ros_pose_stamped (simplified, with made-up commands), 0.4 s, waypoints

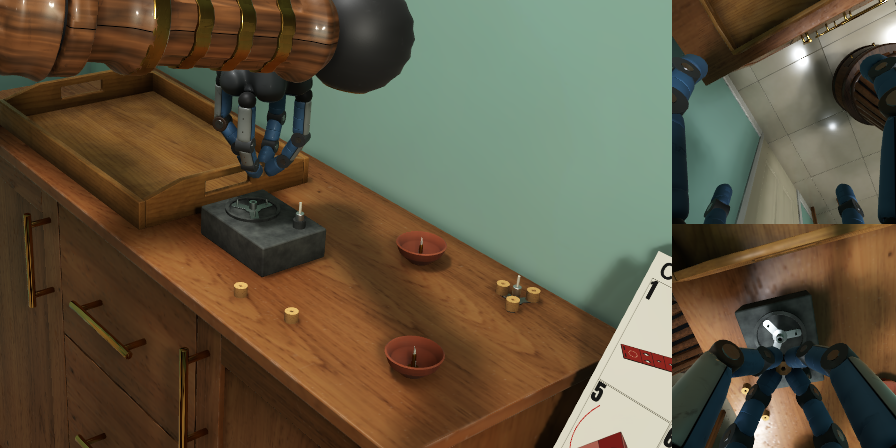R 719 60 122, -1 0 -100, 48 -88 0, 12, tips 0 -16 178, 14 0 178, 0 16 178, -17 0 178. L 476 556 365, 5 -3 -100, 26 -96 4, 195, tips 0 110 179, 110 0 179, 0 -110 179, -110 0 179. Camera -202 -1023 758, 63 63 -45, 73 -68 7
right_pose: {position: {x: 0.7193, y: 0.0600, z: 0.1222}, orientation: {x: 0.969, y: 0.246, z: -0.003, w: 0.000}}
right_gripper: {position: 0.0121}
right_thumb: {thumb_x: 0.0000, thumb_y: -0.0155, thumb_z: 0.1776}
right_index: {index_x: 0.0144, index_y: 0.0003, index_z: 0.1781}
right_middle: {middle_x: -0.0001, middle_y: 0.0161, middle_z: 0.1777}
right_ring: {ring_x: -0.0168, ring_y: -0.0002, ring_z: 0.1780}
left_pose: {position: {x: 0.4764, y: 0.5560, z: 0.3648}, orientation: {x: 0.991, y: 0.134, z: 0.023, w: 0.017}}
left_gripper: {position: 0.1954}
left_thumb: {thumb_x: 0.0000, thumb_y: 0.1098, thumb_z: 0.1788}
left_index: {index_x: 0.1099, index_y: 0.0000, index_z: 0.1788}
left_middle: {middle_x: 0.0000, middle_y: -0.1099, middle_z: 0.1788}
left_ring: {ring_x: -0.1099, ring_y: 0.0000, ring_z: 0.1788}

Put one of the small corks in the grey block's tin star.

right_pose: {position: {x: 0.7388, y: 0.0654, z: 0.0946}, orientation: {x: 0.938, y: 0.347, z: -0.001, w: 0.000}}
right_gripper: {position: 0.0000}
right_thumb: {thumb_x: 0.0000, thumb_y: -0.0057, thumb_z: 0.1716}
right_index: {index_x: -0.0016, index_y: 0.0003, index_z: 0.1680}
right_middle: {middle_x: -0.0017, middle_y: 0.0012, middle_z: 0.1689}
right_ring: {ring_x: -0.0007, ring_y: 0.0007, ring_z: 0.1690}
left_pose: {position: {x: 0.4768, y: 0.5567, z: 0.3644}, orientation: {x: 0.991, y: 0.134, z: 0.024, w: 0.017}}
